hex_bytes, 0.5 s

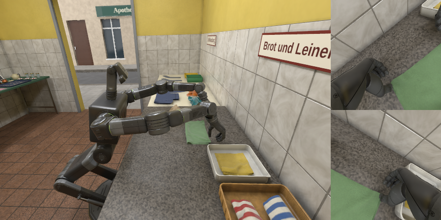R 276 553 830, -20 96 19, 98 22 -5, 28, tips 15 25 124, 21 68 125, 4 68 125, -13 69 122, -28 71 109. L 287 553 1095, -27 95 -12, -94 -24 22, 29, tips 15 -25 124, 21 -68 125, 4 -69 125, -12 -69 122, -27 -70 109. Base. Camera 604, -1 41 91, 100 3 0

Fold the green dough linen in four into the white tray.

84E79A6DD6D5809983B4980080080080080080080080080080080080080080080075A8B76B095B7FE843B2F800800800800800800800800800800800800800800800800800800
